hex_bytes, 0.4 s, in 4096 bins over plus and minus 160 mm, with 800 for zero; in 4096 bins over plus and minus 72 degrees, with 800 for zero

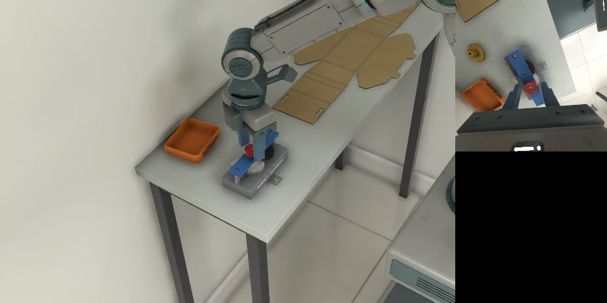R -23 881 883, 0 100 0, 54 0 -84, 42. Camera 961, -6 71 70, 100 8 0

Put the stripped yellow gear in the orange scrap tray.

8857016DF81D7F5703C8C
